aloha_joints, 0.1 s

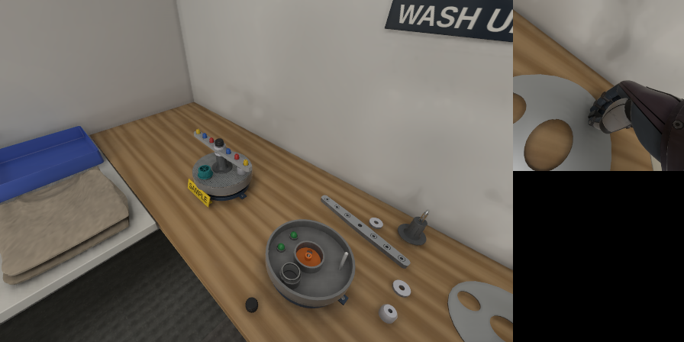R joints 95 60 -123 91 -130 48 -99, 554 -358 18, -1 0 -100, 90 -44 -1, 5, tips 13 30 104, 20 48 105, 5 48 105, -8 34 53, -17 33 48. Torso joints 609. Base. Camera 124 42 541, 66 41 -63, 52 -85 0
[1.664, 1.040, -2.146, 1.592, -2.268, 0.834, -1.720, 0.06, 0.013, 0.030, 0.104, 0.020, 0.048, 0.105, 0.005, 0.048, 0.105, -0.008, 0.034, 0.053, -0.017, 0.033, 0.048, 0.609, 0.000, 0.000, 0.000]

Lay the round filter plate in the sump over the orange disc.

[1.736, 1.072, -2.133, 1.643, -2.222, 0.888, -1.788, 0.00, 0.015, 0.050, 0.096, 0.018, 0.040, 0.102, 0.004, 0.038, 0.100, -0.008, 0.034, 0.051, -0.017, 0.033, 0.047, 0.609, 0.000, 0.000, 0.000]
